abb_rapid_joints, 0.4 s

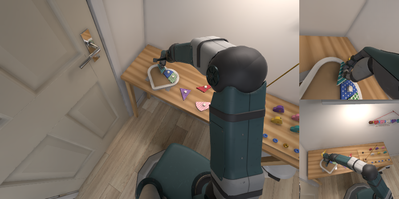R joints -47 40 93 11 12, 488 484 56, -9 8 -99, 79 61 -2, 7, tips 15 35 125, 24 55 126, 7 58 126. Torso joints 487. Camera -8 212 689, 37 28 -89, 59 -80 0
MoveAbsJ [-46.6,39.9,93.0,10.9,11.6], vmax, fine, tool0;
g_MoveTo 6.8;
Set_thumb [15.2,34.6,124.8];
Set_index [23.6,54.8,125.7];
Set_middle [6.9,57.9,126.1];
Set_torso [487.0];

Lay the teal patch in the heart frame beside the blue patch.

MoveAbsJ [-46.8,40.2,93.6,9.3,12.4], vmax, fine, tool0;
g_MoveTo 0.0;
Set_thumb [15.5,41.2,123.1];
Set_index [22.9,51.6,124.7];
Set_middle [6.7,54.5,124.8];
